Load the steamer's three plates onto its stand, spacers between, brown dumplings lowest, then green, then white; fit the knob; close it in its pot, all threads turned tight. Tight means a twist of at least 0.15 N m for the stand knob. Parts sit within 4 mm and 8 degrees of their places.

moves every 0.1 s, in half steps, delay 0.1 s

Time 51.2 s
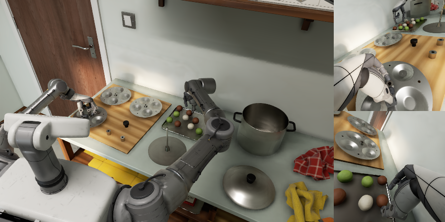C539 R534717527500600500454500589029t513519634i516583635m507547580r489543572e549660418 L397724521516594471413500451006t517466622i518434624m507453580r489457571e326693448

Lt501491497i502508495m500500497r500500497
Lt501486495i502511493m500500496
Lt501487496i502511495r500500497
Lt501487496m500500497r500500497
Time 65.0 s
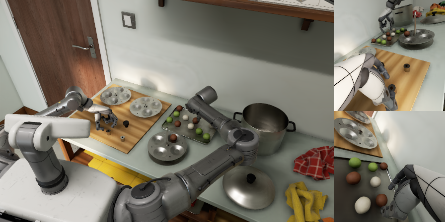C539 R541717511509600503472500596029t513519634i516582635m507547580r489543571e566656400 L428719489514594470409500458020t516475622i518424624m507453580r489457571e326695448

hold
R498508500t500503500i500497500 L500508498
R498526500t501505500i500495500 L502526498
R500532498 L502534496
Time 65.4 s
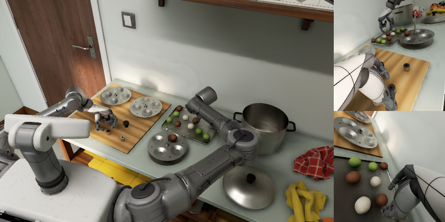C539 R541719511510600503472500596026t514521634i516580635m507547580r489543571e566658400 L428721489514594470409500458020t516475622i518424624m507453580r489457571e327696448

R500524498t501504500i500495500 L500528498
R500514498t500503500i500495500 L498516498
Rt500503500i500495500 L498506498
Rt501504500i500495500
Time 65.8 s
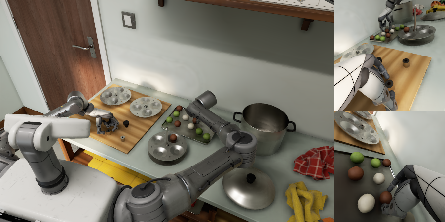C539 R541723511510600503472500596019t514525634i516574635m507547580r489543571e566660400 L428726489514594470409500458020t516475622i518424624m507453580r489457571e327698447

Ri500495500
Rt500501500i500495500
R498494498t500503499i500496499m500500499
R498488498t500504499m500500497r500501497
R498478498t501507499i501495499m500500496r500500497
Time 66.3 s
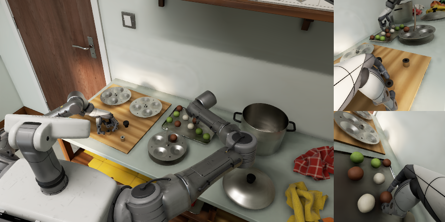C539 R541723511510600503472500596016t515526634i516571636m507547580r489543571e566660400 L428726489514594470409500458020t516475622i518424624m507453580r489457571e327698447

R487466489r500500497
R468454473500502500500t500506499m500500497r500500497
R450448455m500500497
R433448444500504500500e514470481
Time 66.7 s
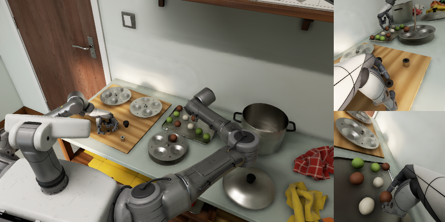C539 R537715508510599503473500596015t515528634i517571636m507547575r489544567e568656397 L428726489514594470409500458020t516475622i518424624m507453580r489457571e327698446

R425450439
R421452437498504500500
R419460437498504500500
R417466434498506502500
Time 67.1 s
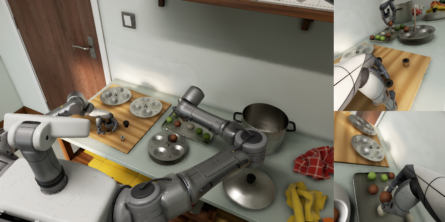C539 R521705495510599503476499597014t515528634i517571636m507547574r489544566e571651393 L428726489514594470409500458020t516475622i518424624m507453580r489457571e327698446

R416478432498506502500
R414492430
R416512432500504500500e490512517
R421536437498506500500
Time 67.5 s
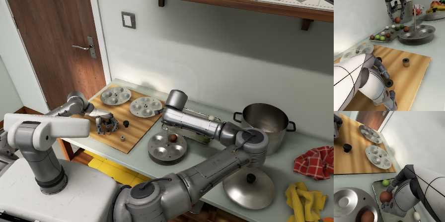C539 R503702481510599503480499598014t515528634i517571636m507547574r489544566e570651394 L428726489514594470409500458020t516475622i518424624m507453580r489457571e327698446

R434552448
R455558464
R476550480500500502500
R491538491
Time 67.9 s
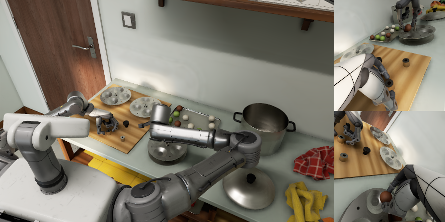C539 R491712471510599502482500598014t515529634i517570636m507547574r489544566e567660398 L428726489514594470409500458020t516475622i518424624m507453580r489457571e327698446

R498522496
hold
hold
R500498498
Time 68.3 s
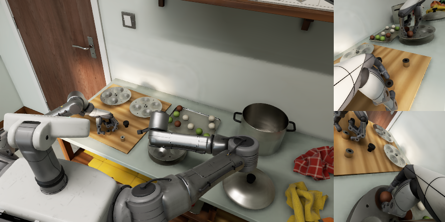C539 R491717471509600502482500598014t515529634i517570636m507547574r489544566e567662398 L428726489514594470409500458020t516475622i518424624m507453580r489457571e327698446

hold
Rt500502500i500498500 Lt501496500i500504500
Rt500499500i500501500 Lt501495500i500506500
Lt501495500
Rt500499500 Lt501495500i501506500
Rt500499500i500501500 Lt501495500i501506500
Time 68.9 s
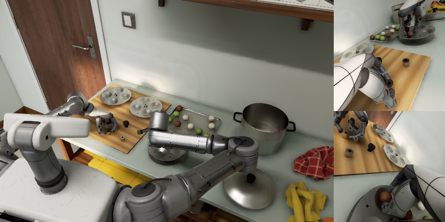C539 R491717471509600502482500598016t515527634i517572636m507547574r489544566e567662398 L428726489514594470409500458012t516470622i518430624m507453580r489457571e327698446

Rt500499500i500502500 Lt501495500i501506500
Rt499495500i500505500 Lt500499500i500502499
Rt499492500i500509500m500500502r500500503 Lt500495498i500505497m500500499r500500498
Rt499492500i500509500m500499504r500500504 Lt500491497i501509495m500500496r500500497
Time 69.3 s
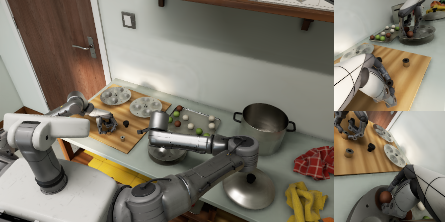C539 R491717471509600502482500598023t514523634i517577636m507547574r489544566e567662398 L428726489514594470409500458008t517467622i518433624m507453580r489457571e327698446

Rt499496500m500500505r500500504 Lt501490497i502510496r500500497
Rm500500504r500500503 Lt501490497m500500496r500500497
Lt501490497m500500497r500500497
Lt500490497m500500497r500500497
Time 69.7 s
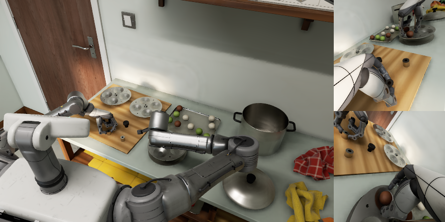C539 R491717471509600502482500598030t513519634i517583636m507547579r489544571e567662398 L428726489514594470409500458006t517466622i519434624m507453575r489457567e327698446

Rm500500501 Lt500491497m500500497r500499497
R500490498
R500474498 Lt500491498i501510496m500500497r500499497
R507466517500498500500 Lt500491498m500500497r500499497
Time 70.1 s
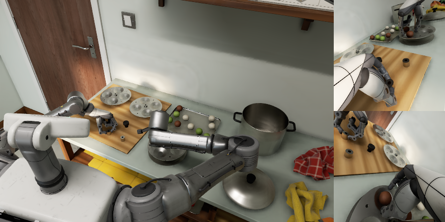C539 R491714471509600502482500598030t513519634i517583636m507547580r489544571e567661398 L428726489514594470409500458006t517466622i519434624m507453572r489455564e327698446

R520468546500492500500 Lt501491498
R534478573500488500500e493470513 Lt501490497i502509496m500499498r500499498
R542484592500486500500i499500500
R545488600502486500500
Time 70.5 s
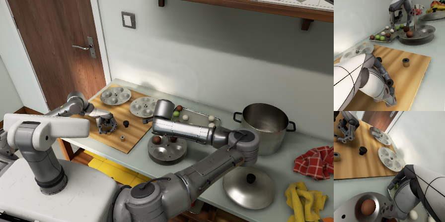C539 R497710485510600502475501597030t513519634i517583636m507547580r489544571e566655400 L428726489514594470409500458007t517466622i519434624m507452569r489454561e327698446

R547492601502484500500
R549498601502484500500 L500492498
R547504601502484500500 L500484498
R547512603502486498500 L507472495500498500500
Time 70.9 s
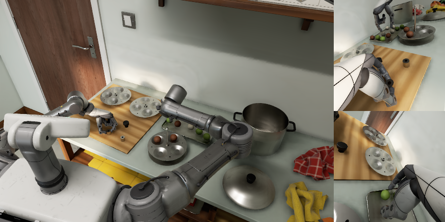C539 R506709505509600502465501594030t513519634i516583636m507547580r489544571e562654405 L428725489514594470409500458007t517466622i519434624m507452568r489454560e327698447

R547520601502486498500 L519462490500496500500
R545524598502486498500e432514560 L544454484500492500500
R544524594504486498500e420518569 L573452474500486500500
R539520580504488498500e416522561 L589452468500482500500
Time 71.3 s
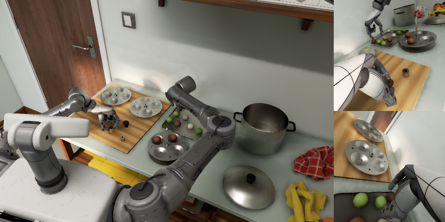C539 R517714529509600504454501589030t513519634i516583636m507547580r489544571e546656420 L437716486516594471412500452007t517466622i519434624m507452568r489454560e332695451

R529516557502492500500e421520549 L595452466500482500500
R515508531502494500500 L596450464500482498500
L596452464500480498500
L596450464502480500500
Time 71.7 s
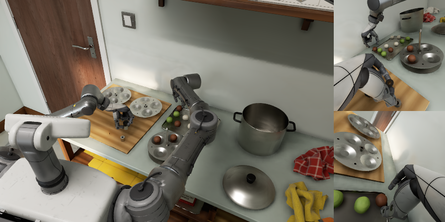C539 R520717538508600505449500586030t513519634i516583636m507547580r489544571e536658427 L458706480520594473420500440007t517466622i519434624m507452568r489454560e348695458

L596450464502482500500
L595452466500482500500
L593454468500482498500
R498498498 L591452468500482498500
